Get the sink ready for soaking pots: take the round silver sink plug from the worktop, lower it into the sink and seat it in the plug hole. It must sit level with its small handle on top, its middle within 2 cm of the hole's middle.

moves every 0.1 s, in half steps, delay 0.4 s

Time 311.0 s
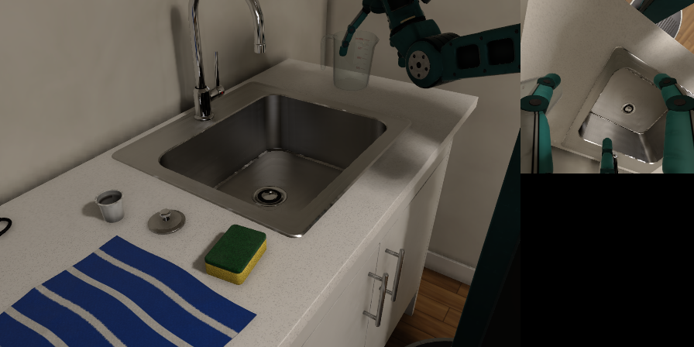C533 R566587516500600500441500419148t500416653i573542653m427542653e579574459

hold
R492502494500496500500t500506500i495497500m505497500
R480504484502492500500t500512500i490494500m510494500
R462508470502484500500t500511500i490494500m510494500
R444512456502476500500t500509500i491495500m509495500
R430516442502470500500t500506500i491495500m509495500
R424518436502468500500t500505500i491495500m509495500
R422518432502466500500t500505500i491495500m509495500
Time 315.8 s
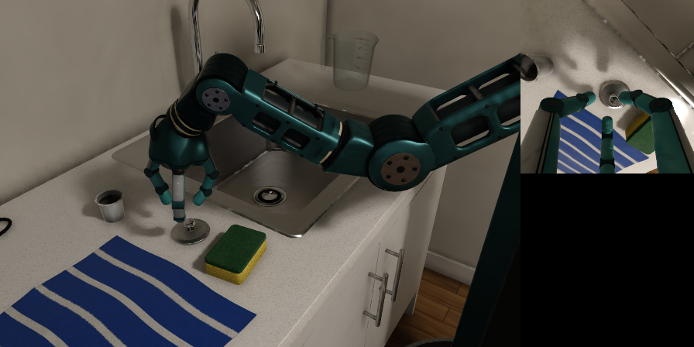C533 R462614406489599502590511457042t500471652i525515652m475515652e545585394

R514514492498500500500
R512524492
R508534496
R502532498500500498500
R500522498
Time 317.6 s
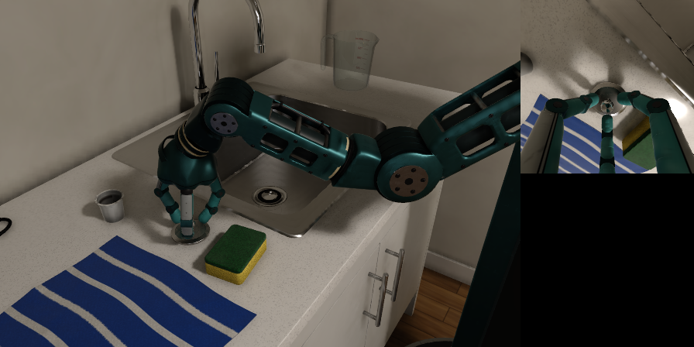C533 R465622405490600501590509457033t500477652i522513652m478513652e548590394

Rt500499500i497498500m503498500
Rt500498500i497498501m503498501
Ri497498500m504498500
Ri496498500m499500500
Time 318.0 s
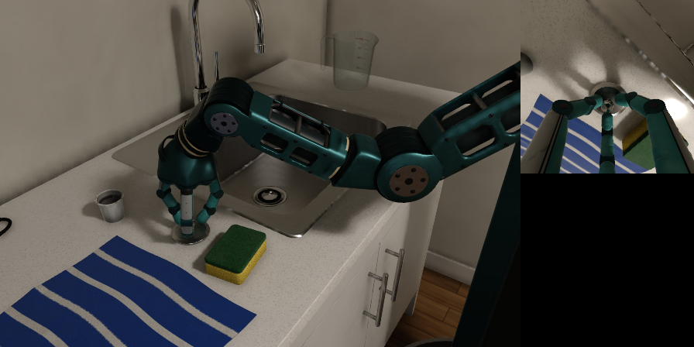C533 R465622405490600501590509457023t500483653i519511652m481511652e548589394

Rt500504499i496498498m504498498
R500500500t500507497i493496496m507496496
hold
Rt500504498
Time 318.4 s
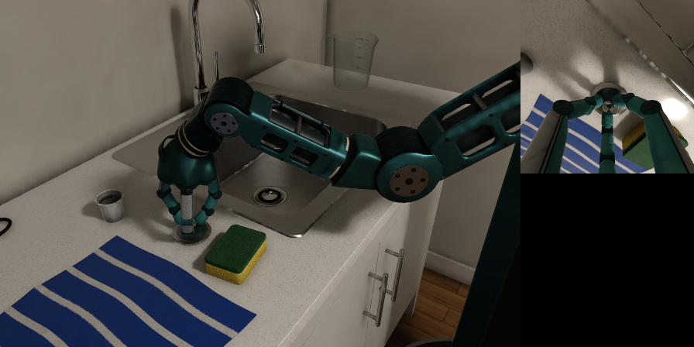C533 R465622405490600501590509457019t500483653i516509653m484509653e548589394

hold
R500494500t500503499m507496497
R500486500
R500472500
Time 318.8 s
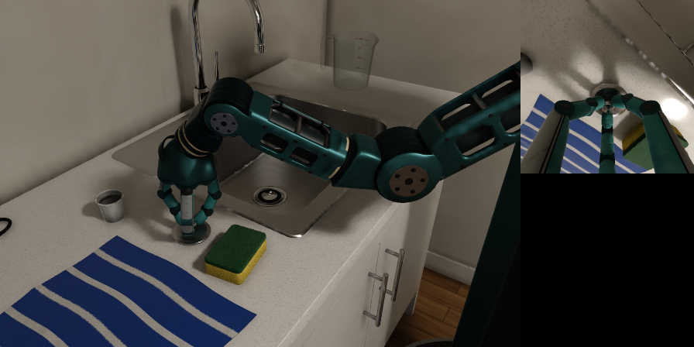C533 R465622405490600501590509457016t500486651i514508652m484509652e548590394

R500458500
R500452500
R500454500
R500466500
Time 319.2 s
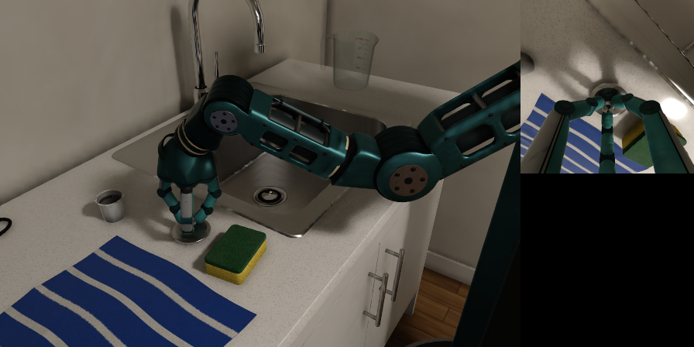C533 R465621405490600501590509457016t500486652i514508652m484509652e548589394

hold
hold
hold
hold
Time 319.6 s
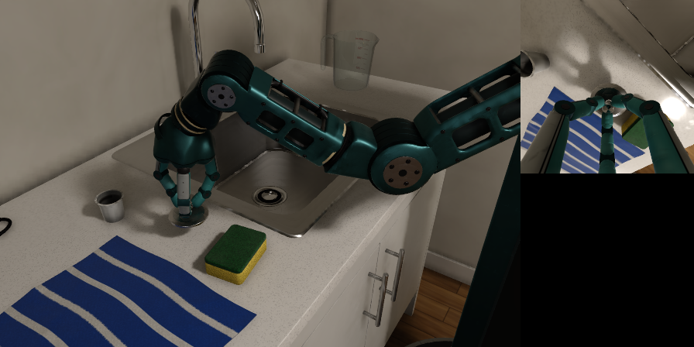C533 R465613405490599501590510457016t500486652i514508652m484509652e545586394

R506500512500502500500
R512498526500504500500
R520498548500508500500
R528498566500512500500
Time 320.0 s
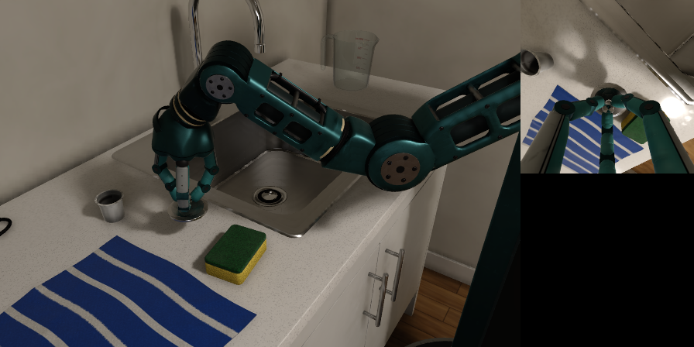C533 R465610405490600501590509457016t500486652i514508652m484509652e544585394

R534500582500516500500
R536500590500516500500
R538502594500516500500
R540508594500518500500
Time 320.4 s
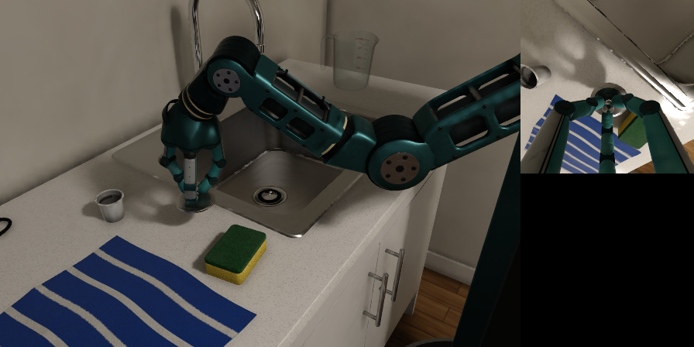C533 R467610411490600501588509454016t500486652i514508652m484509652e546586397

R538516592500518500500
R536524590500518500500i494498497m508497496
R536532588502518500500i494498497m508497496
R536538586502516500500i494498497m508497496
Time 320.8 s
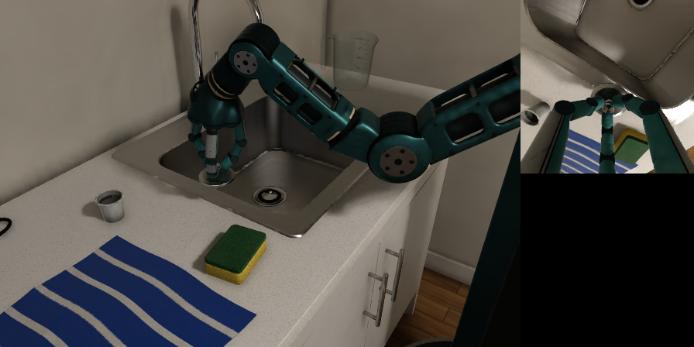C533 R476610432490599502581509442016t500486652i514508652m484509652e549589406

R534546584500516500500m507497497
R532554580500518500500i494498497m507498497
R532560576502518500500m507498497
R530562574502518500500m507498497
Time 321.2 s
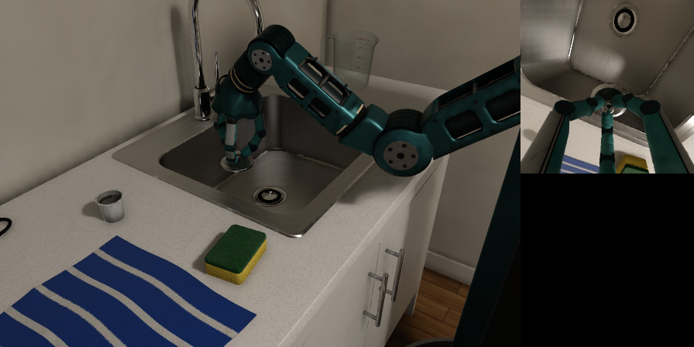C533 R483615450490599503573510433016t500486652i515508652m485509652e555592415

R530564572500518500500i494498498m508498497
R530564570500516500500i494498498m508498497
R526558564502514500500i494498498m508498497
R522548554502514502500i494498497m508498497
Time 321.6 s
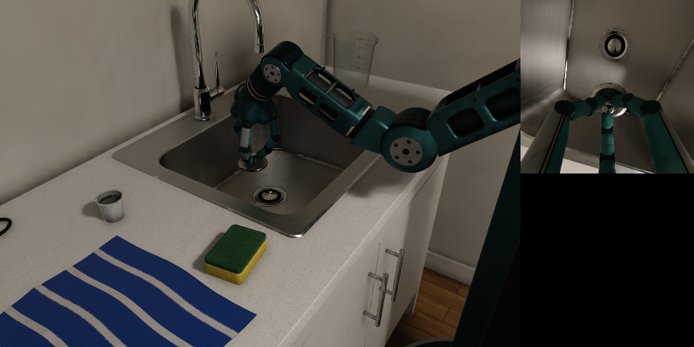C533 R491628470491599505563509423016t500486652i515508652m484509652e560595422

R516536540502510502500i494498497m508498497
R510524526502506500500i494498497m508498497
R506510512m508498497
Ri494498498m508498497
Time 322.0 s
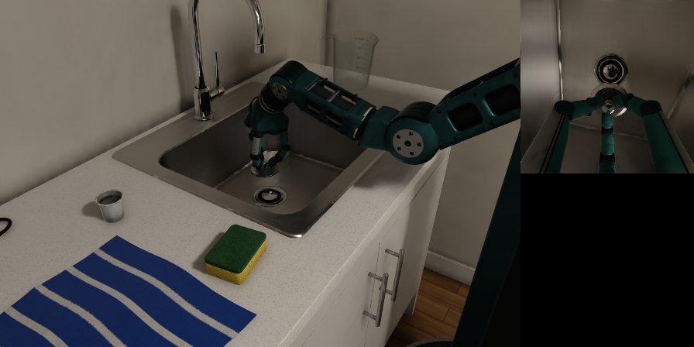C533 R497642484492600505553509416016t500486652i515508652m484509652e564595427

Ri494498498m508498497
Rm508498497
R500502500i494498497m508498497
R500512500i494498497m508498497
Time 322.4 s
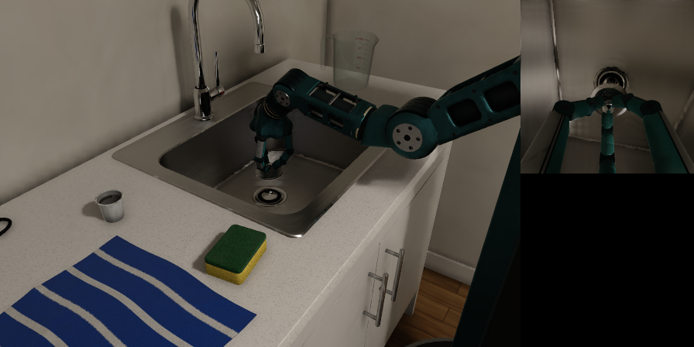C533 R499646489492599506550509414016t500486652i515508652m484509652e565594430

R500526502500502500500i494498497m508498497
R500542502i494498497m508498497
R500552504i494498497m508498497
R500552502i494498497m508498497
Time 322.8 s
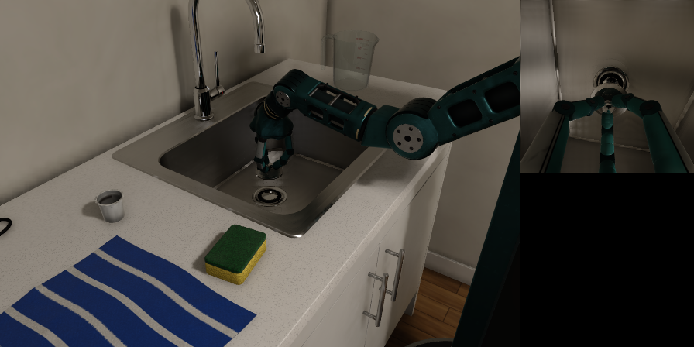C533 R499647489492599507550510414016t500486652i515508652m484509652e565594430

R500546500i494498498m508498497
R500538500i494498498m508498497
R500532500i494498498m508498497
R500524500i493498497m508498497
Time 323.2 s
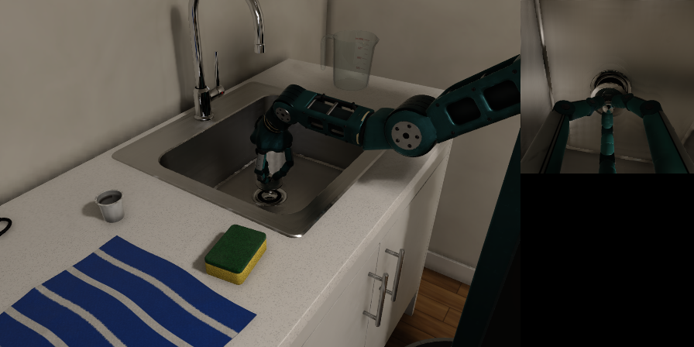C533 R499657490492599506549509413016t500486652i515508652m484509652e564593431

R500514500i493498497m508498497
R500508498i494498498m508498497
Ri495498498m508498497
Ri495498498m508499497
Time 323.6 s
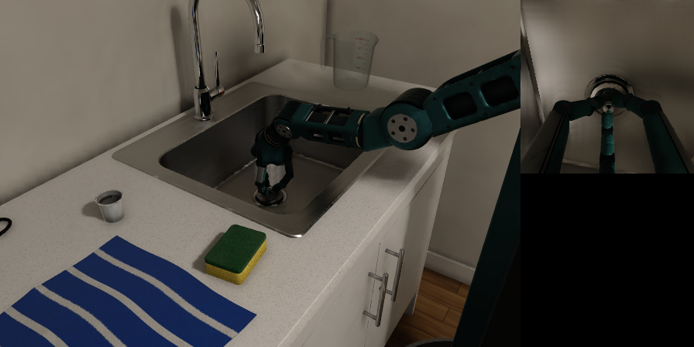C533 R499665490492599507549509413016t500486652i515508652m484509652e563590432

Ri495498498m508499497
Rt500502499i496499498m506499498
R502502500t500501500i498499500m502500500
R502500500t500499500i501500500m499500500
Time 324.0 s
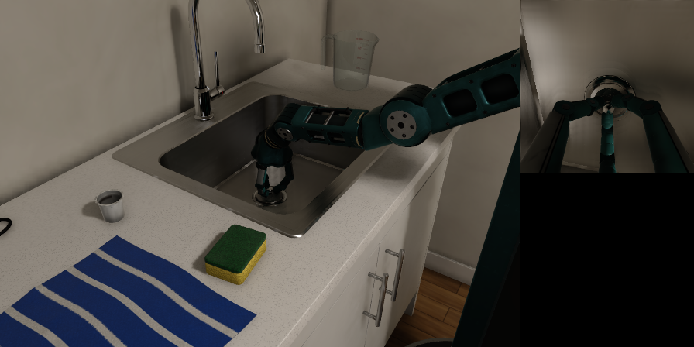C533 R499665490492599507549510413016t500486652i515508652m485509652e562589433

R502498500t500498500m499501500
R500496500t500498500i501501500m498501500
R500496500t500497500i502501500m498501500
R500492500t500493500i505503500m495503500
R500484500t500487500i510506500m490505500
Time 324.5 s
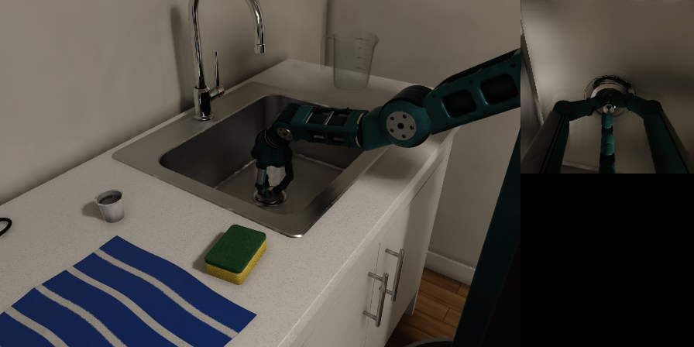C533 R499665490492599507549510413017t500486652i516509652m484509652e562589432

R500472500t500487500i510506500m490506500
R502454498m494504500
R504438496
R510422492
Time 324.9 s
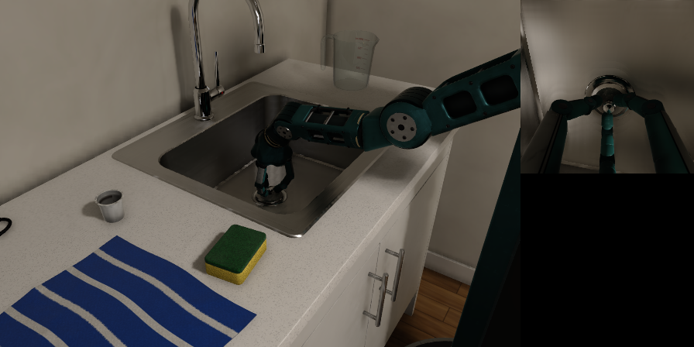C533 R499664490492599507549510413024t500481652i518510652m481511652e562590432

R516418486
R516422486
R516432486t500499500
R512450490
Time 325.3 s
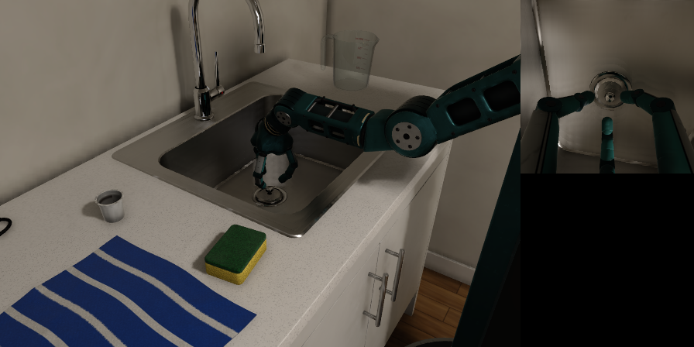C533 R499655490492599507549510413047t500469652i528516652m473516652e565594430

R508470492
R504484496
hold
hold
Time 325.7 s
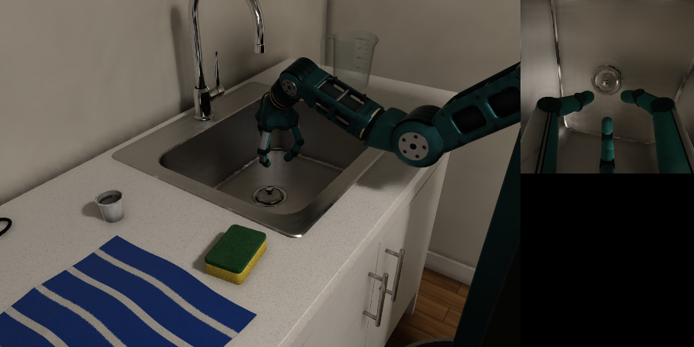C533 R503638487491599507549511413047t500468652i528516652m472516652e567597428

hold
hold
hold
hold
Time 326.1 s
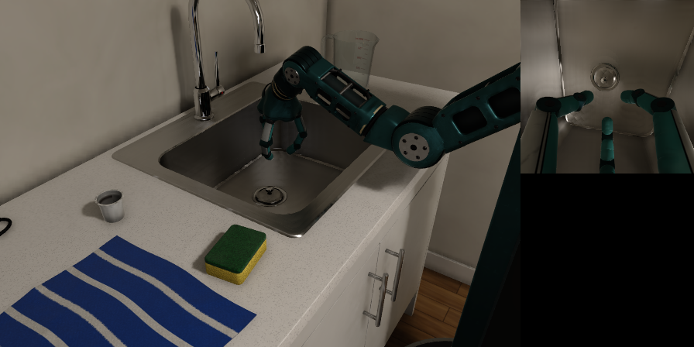C533 R504634486492599507549510413048t500468652i528516652m472516652e567597428

hold
hold
hold
hold
